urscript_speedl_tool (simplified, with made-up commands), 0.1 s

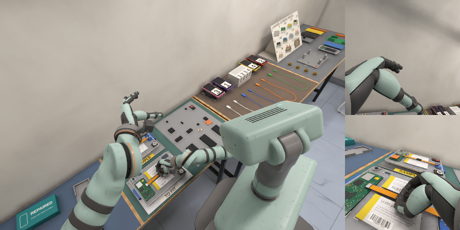R -135 912 439, -44 81 -40, -65 2 76, 0, tips 16 33 90, 16 43 91, 6 37 62. L -101 378 397, 54 37 75, 73 24 -64, 81, tips 13 10 103, 18 -89 104, 3 -89 105. Base. Camera 942, -5 73 68, 100 7 0

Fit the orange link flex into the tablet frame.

right: speedl(in_tool([0.032, -0.004, -0.034, 0.00, 0.00, 0.00]), a=5)
right: rq_move(255)
right: set_thumb([-0.007, -0.101, -0.002])
right: set_index([-0.010, 0.106, -0.003])
right: set_middle([0.000, 0.000, 0.000])
left: speedl(in_tool([-0.003, -0.003, 0.002, 0.00, 0.00, 0.00]), a=5)
left: rq_move(0)
left: set_thumb([0.000, 0.000, 0.000])
left: set_index([0.000, 0.000, 0.000])
left: set_middle([0.000, 0.000, 0.000])
set_base([0.000, 0.000, 0.00])
